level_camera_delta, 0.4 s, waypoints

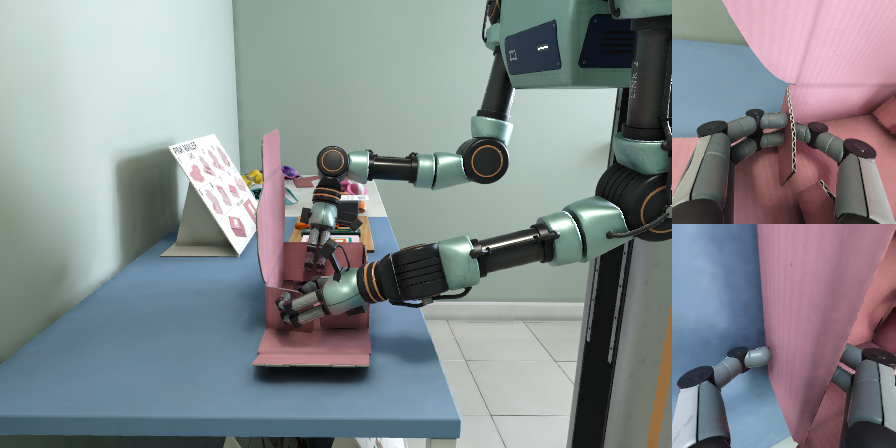R -48 351 981, -17 90 -40, 6 -40 -91, 24, tips 0 -21 127, 12 21 129, -12 19 130. L -84 322 758, -86 35 36, 33 -13 93, 0, tips 0 10 129, 12 -5 128, -12 -7 132. Base. Camera 373, 0 24 97, 100 0 0

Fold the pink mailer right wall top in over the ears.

R498507500492498520483t500506499i500494499m500491498 L500501502501501501500t500482486i500513492m500518488 B500500500
